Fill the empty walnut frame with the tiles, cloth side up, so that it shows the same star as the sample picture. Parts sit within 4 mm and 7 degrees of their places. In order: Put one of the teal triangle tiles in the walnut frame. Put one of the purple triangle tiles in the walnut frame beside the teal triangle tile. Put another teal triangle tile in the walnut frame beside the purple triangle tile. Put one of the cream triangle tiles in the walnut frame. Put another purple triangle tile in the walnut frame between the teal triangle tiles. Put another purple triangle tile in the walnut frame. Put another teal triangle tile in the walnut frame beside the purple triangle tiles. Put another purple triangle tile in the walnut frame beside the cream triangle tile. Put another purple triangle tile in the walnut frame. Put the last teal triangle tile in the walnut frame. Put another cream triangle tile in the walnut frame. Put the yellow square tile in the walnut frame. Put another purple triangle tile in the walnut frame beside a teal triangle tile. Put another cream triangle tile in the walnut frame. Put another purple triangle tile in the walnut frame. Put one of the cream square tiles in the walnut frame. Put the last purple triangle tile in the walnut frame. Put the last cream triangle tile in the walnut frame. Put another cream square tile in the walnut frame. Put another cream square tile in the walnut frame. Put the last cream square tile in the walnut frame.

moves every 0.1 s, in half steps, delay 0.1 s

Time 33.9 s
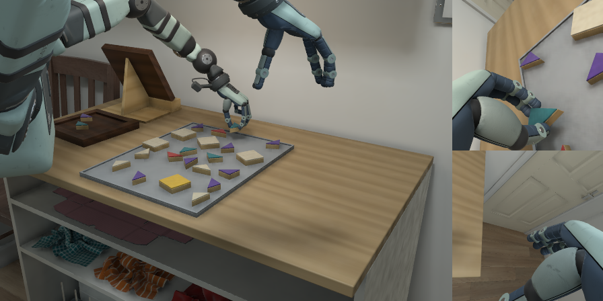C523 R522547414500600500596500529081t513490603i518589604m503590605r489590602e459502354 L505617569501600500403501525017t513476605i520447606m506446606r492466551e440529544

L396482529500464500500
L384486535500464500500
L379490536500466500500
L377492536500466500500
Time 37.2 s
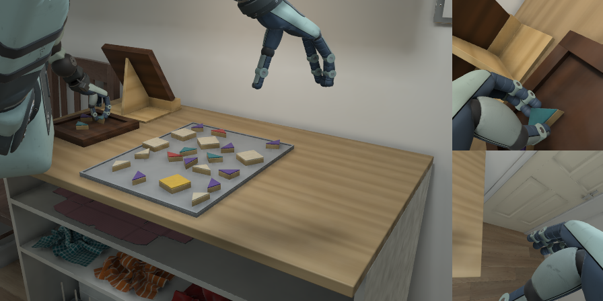C523 R522547414500600500596500529081t513490603i518589604m503590605r489590602e459503354 L400622602502600499437501422018t513477605i520447606m506446606r492465549e395515559

L499498498t500501500i500499500m500499500
Lt500501500i500499500m500499500
Lt500503500i500496500m500496500
Lt500504500i500494500m500495500r500500501
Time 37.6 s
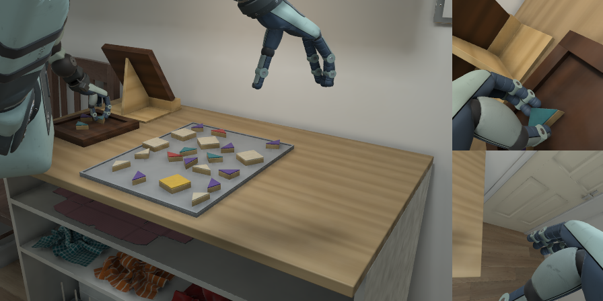C523 R522547414500600500596500529081t513490603i518589604m503590605r489590602e459503354 L400622602502600499437501422021t512478605i520445606m506444606r492465550e395515559

Lt500503500r500501503
Lt500501500i500498500r500501504
hold
Lr500500502
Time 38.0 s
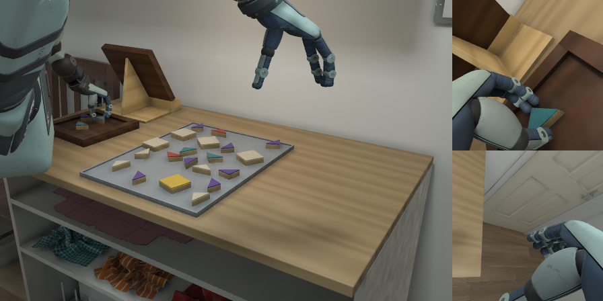C523 R522547414500600500596500529081t513490603i518589604m503590605r489590602e459503354 L400622602502600499437501422029t512481605i520440606m506440606r492466553e395515559

hold
Lr500500501
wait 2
L499492498
L499484498
L499474498
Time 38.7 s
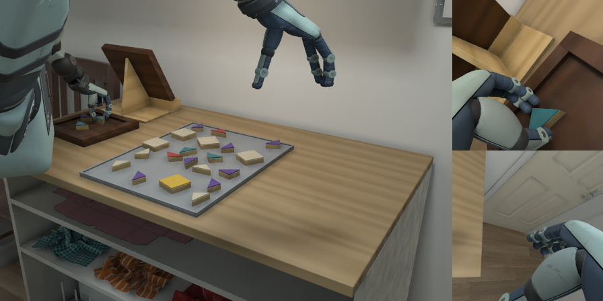C523 R522547414500600500596500529081t513490603i518589604m503590605r489590602e459503354 L400621602502600499437501422029t512481605i520440606m506440606r492466555e395515559

L499470498500504500500i499499500
L505474491500516500500t500504500i499496500m500496500
L514480481502530501500m500496500
L528484460502544501500m500497499
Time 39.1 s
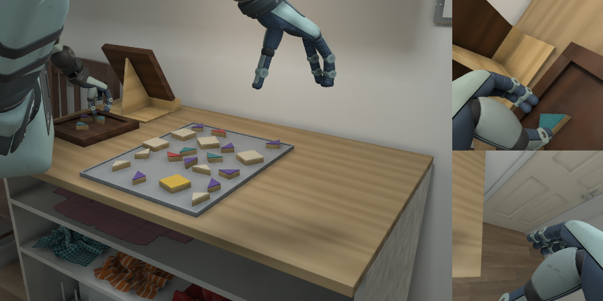C523 R522547414500600500596500529081t513490603i518589604m503590605r489590602e459503354 L401616601502600499432501427032t512483605i520438606m506438606r492466555e396512557

L545486438500556500500
L558488419500562500500
L569490405500564500500
L570492399500560500500
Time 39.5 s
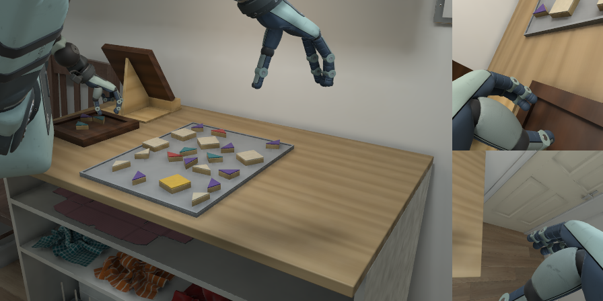C523 R521547414500600500596500529081t513490603i518589604m503590605r489590602e459502354 L411614587501600499408501461036t512485605i519436606m506436605r492466555e399509555

L573494398500558500500
L573494398500556500500
L573496396500556500500
L573498396498554499500
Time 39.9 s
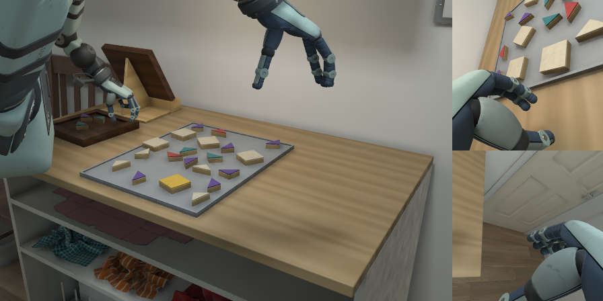C523 R522547414500600500596500529081t513490603i518589604m503590605r489590602e459502354 L427613565500600500400500502036t512485605i519436606m506436605r492466555e409506550

L571498396498552499500
L571498396500552500500
L569500395500550500500
L569502395501548498500
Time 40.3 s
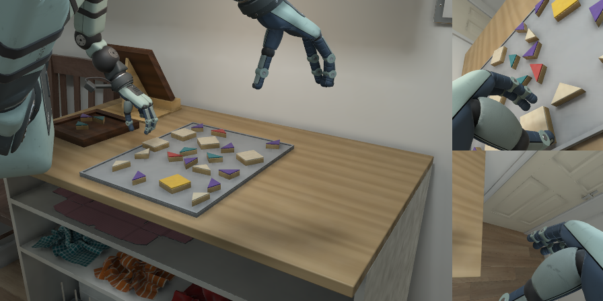C523 R522547414500600500596500529081t513490603i518589604m503590605r489590602e459502354 L443613543500600500408500540036t512485605i519436606m506436605r492466555e422504540

L568502394501548498500
L566500394498548499500
L564500391498550499500
L562504393500550500500
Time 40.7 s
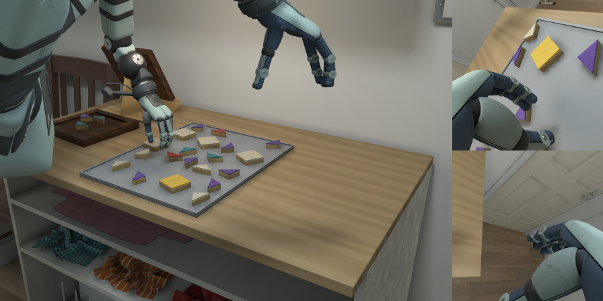C523 R522547414500600500596500529081t513490603i518589604m503590605r489590602e459502354 L456613523500600500426500567036t512485605i519436606m506436605r492466555e435503527

L560504392501552498500
L558504390499554498500e544518417
L556506391498554499500
L554508393500558500500e533526437
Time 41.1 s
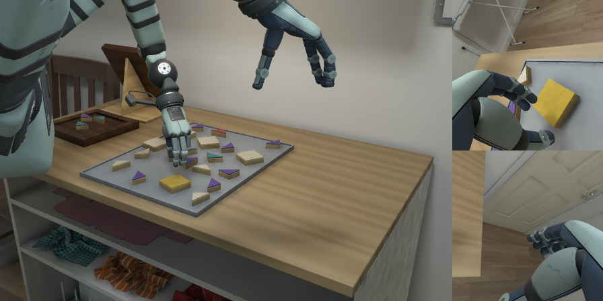C523 R522547413500600500596500529081t513490603i518589604m503590605r489590602e459502354 L470615496500600500461500592036t512485605i519436606m506436605r492466555e445505509

L551510396500560500500e526528462
L541510414499556498500e520528487
L528510437499548498500e520530495
L514510465498538499500e516526502
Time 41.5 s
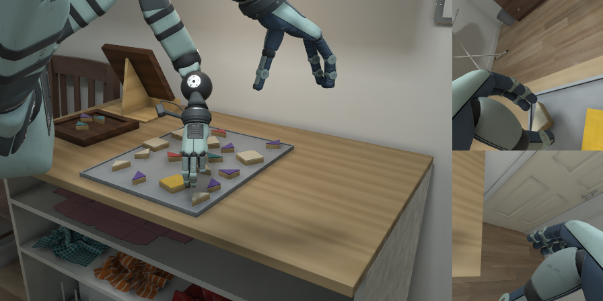C523 R522547413500600500596500529081t513490603i518589604m503590605r489590602e459503354 L480617476500600500502500600036t512485605i519436606m506436605r492466555e450511500

L505508483500528500500e512520510
hold
L498500501501504498500
L496500501
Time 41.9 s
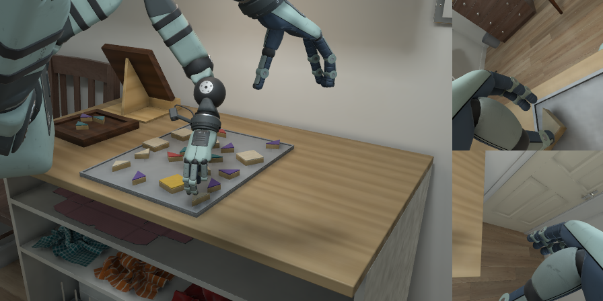C523 R522547413500600500596500529081t513490603i518589604m503590605r489590602e459502354 L482618472500600500518500598036t512485605i519436606m506436605r492466555e453514500

hold
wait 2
L497500503
hold
hold
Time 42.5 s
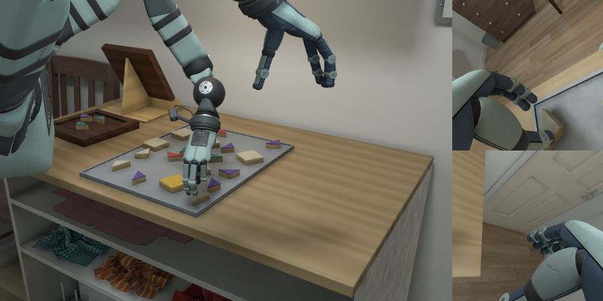C523 R522547413500600500596500529081t513490603i518589604m503590605r489590602e459502354 L482619472500600500519500598036t512485605i519436606m506436605r492466555e453514500

hold
L498510501
L496520501
L496524501
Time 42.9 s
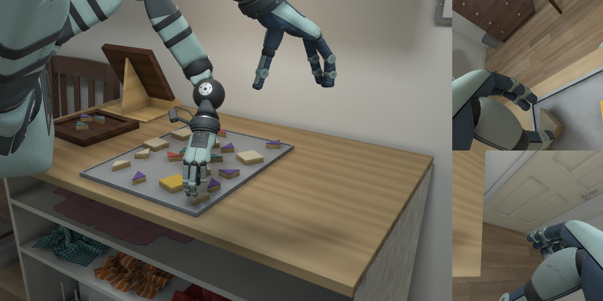C523 R522547413500600500596500529081t513490603i518589604m503590605r489590602e459502354 L481620472500600500519500598036t512485605i519436606m506436605r492466555e453515500

L498520501t500499500i500501500m500502500
L498516501
L499510502t500497500i500503500m500501500
Lt500494500i500506500m500504500
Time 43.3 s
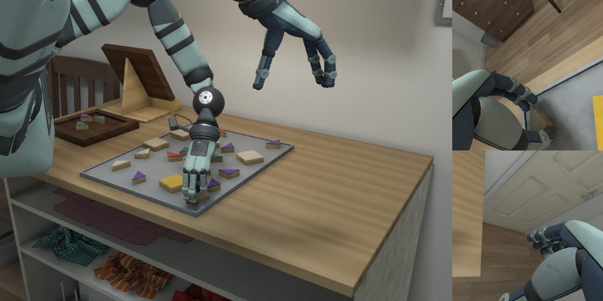C523 R522547413500600500596500529081t513490603i518589604m503590605r489590602e459502354 L481624472500600500519500598034t512484605i519437606m506438605r492466555e455518500

Lt500491500i500509500m500507501
Lt500494499m500510500
Lt500500499i500507500m500499500
Lt501495499i500502499m500502499
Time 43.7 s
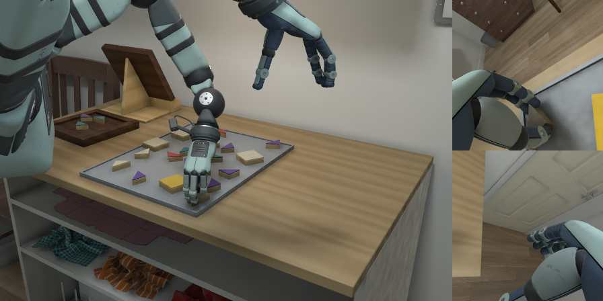C523 R522547413500600500596500529081t513490603i518589604m503590605r489590602e459502354 L481625472500600500519500598025t512480605i520444606m505442606r492466555e455519500

L498498501t501492499r500500498
L498492501m500504499
L498482501r500500497
L498470501t500495499i499502500
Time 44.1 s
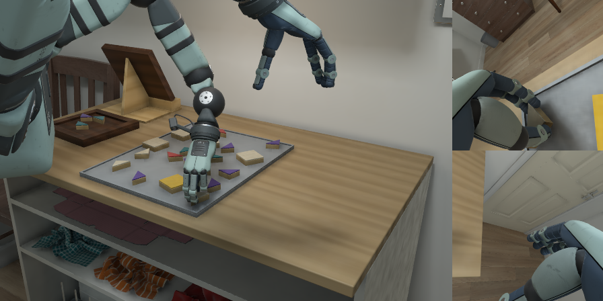C523 R522547413500600500596500529081t513490603i518589604m503590605r489590602e459502354 L481624472500600500519500598023t513479605i520445605m505441606r492466554e455519500

L495464505500498500500r500500498
L486468521500484500500
L474474540498472499500
L457480571498462499500
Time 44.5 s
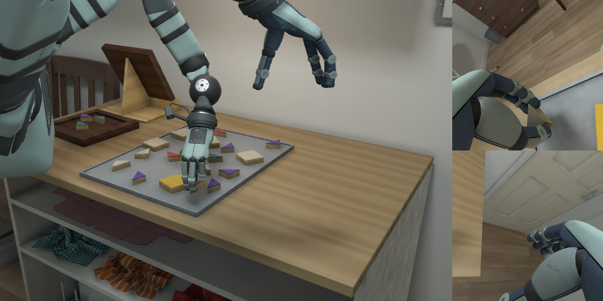C523 R522547413500600500596500529081t513490603i518589604m503590605r489590602e459502354 L480617475500600500511500599023t513479605i520445606m505441606r492466552e452513501

L444484594500460500500
L436488607500460500500
L436490609500462500500
L433492610499462502500
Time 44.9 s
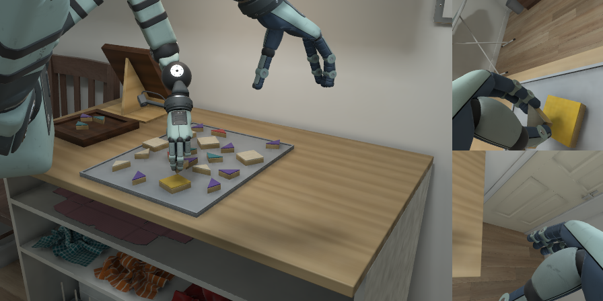C523 R522547414500600500596500529081t513490603i518589604m503590605r489590602e459502354 L470614492501600500486500599023t513479605i520445606m505441606r492466551e444505513

L433492612499464502500
L433494610500466500500
L433496610502466501500
L435496610502466501500
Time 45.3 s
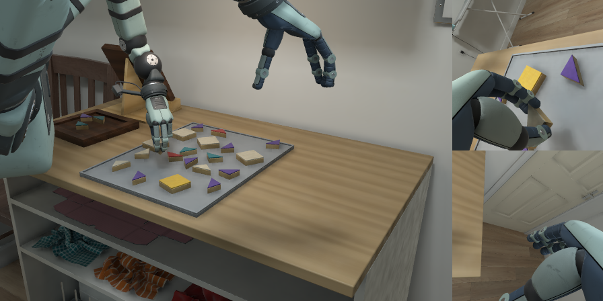C523 R522547414500600500596500529081t513490603i518589604m503590605r489590602e459502354 L455613519501600499457501590023t513479605i520445606m505441606r492466551e433502528

L435496610502466501500
L435498610500466500500
L433498610500466500500
L433500610499466502500
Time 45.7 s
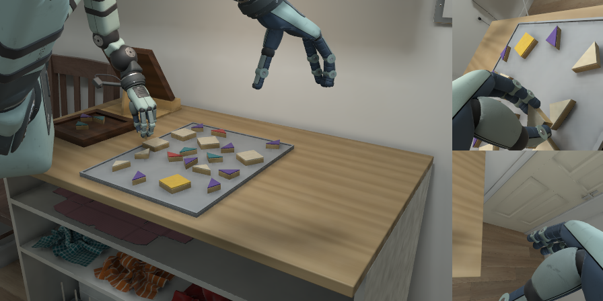C523 R522547414500600500596500529081t513490603i518589604m503590605r489590602e459502354 L442612543501600500436501577023t513479605i520445606m505441606r492466551e419503542

L433500610501466502500
L435500610502466501500
L436500609502464501500
L436502609500464500500
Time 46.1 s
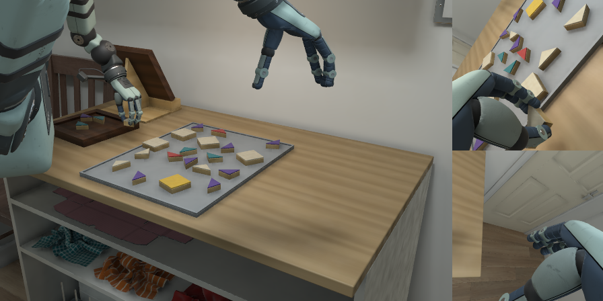C523 R522547414500600500596500529081t513490603i518589604m503590605r489590602e459502354 L430612564500600500420500561023t513479605i520445606m505441606r492466551e405506551

L436502609500464500500e442540535
L436504609502462501500e451546534
L437506605502460501500e456552531
L442508596502462501500e460556530
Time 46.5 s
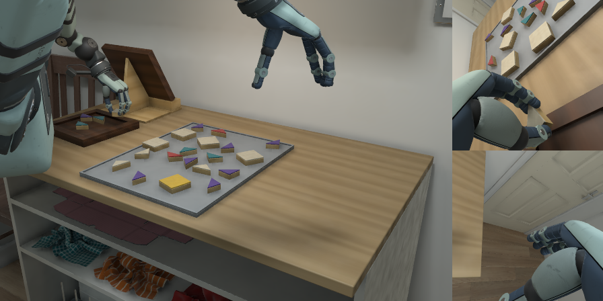C523 R521547414500600500596500529081t513490603i518589604m503590605r489590602e459502354 L415613590500600500406500533023t513479605i520445606m505441606r492466551e392515559

L450510579502464501500e469548522
L466510555502468499500e473534515
L478510533501474498500e488522507
L490506514502484501500
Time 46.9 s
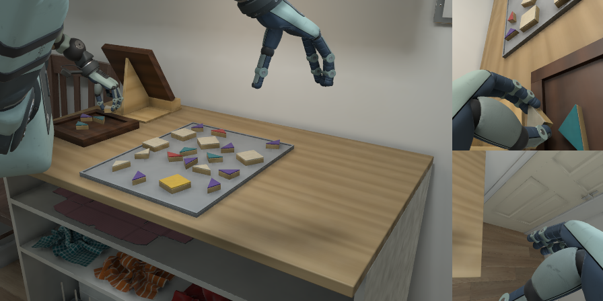C523 R521547414500600500596500529081t513490603i518589604m503590605r489590602e459502354 L406616606501600500400501509023t513479605i520445606m505441606r492466551e384524564

L497502503
hold
hold
hold
hold
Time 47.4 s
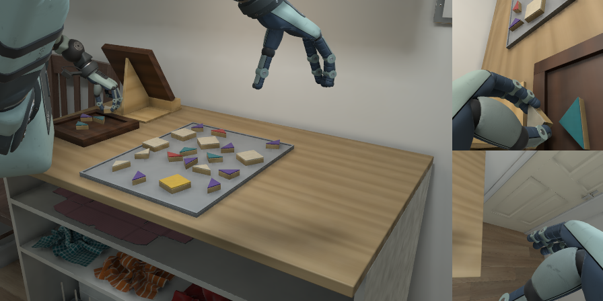C523 R522547414500600500596500529081t513490603i518589604m503590605r489590602e459502354 L405616607500600501400500504023t513479605i520445606m505441606r492466551e384526564

L499496496
L500496494
hold
hold
